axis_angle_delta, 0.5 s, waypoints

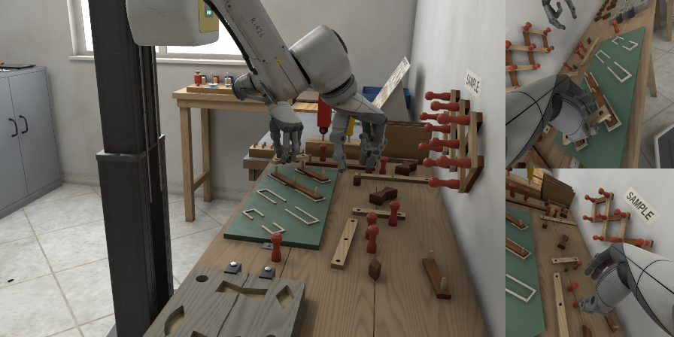R 486 -371 1003, 0 0 -100, 78 62 0, 46, tips 14 20 134, 26 82 136, 7 82 135, -11 44 71. L 325 -29 898, 1 0 -100, -62 79 -1, 18, tips 16 -32 134, 26 -66 136, 7 -66 136, -11 -46 60. Camera 413 -1218 1275, -14 94 -33, 99 14 0

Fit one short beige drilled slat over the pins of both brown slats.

right position: 0.0 0.0 0.0; gripper: 4.6; thumb: 0.0 0.0 0.0; index: 0.0 0.0 0.0; middle: 0.0 0.0 0.0; ring: 0.0 0.0 0.0
left position: 0.0 0.0 -1.2; rotation: -0.10 -0.97 -0.20 0.9; gripper: 0.3; thumb: 0.1 -1.1 -0.3; index: -0.2 0.7 -0.2; middle: 0.0 0.6 -0.2; ring: 0.0 0.1 0.1
